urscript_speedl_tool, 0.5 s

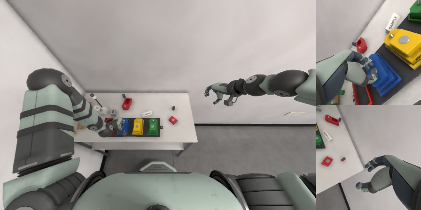R 269 424 328, -1 100 0, -42 -1 91, 43, tips 13 11 104, 20 67 106, 6 67 105, -8 34 55. L -252 684 289, 0 100 1, 0 1 -100, 20, tips 12 -22 104, 19 -55 105, 6 -55 105, -8 -34 55. Base. Head 0 56. Camera 1556, 0 83 56, 100 0 0

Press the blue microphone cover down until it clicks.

speedl(in_tool([0.000, 0.003, 0.001, -0.01, 0.00, 0.00]), a=5) # right
rq_move(117) # right
set_thumb([0.000, 0.000, 0.000]) # right
set_index([0.000, 0.000, 0.000]) # right
set_middle([0.000, 0.000, 0.000]) # right
set_ring([0.000, 0.000, 0.000]) # right
speedl(in_tool([-0.002, -0.011, -0.025, 0.01, 0.01, -0.01]), a=5) # left
rq_move(255) # left
set_thumb([0.004, -0.038, -0.011]) # left
set_index([-0.001, 0.017, -0.005]) # left
set_middle([-0.002, 0.019, -0.007]) # left
set_ring([0.000, 0.000, -0.005]) # left
set_base([0.000, 0.000, 0.000])
set_head([0.00, 0.00])
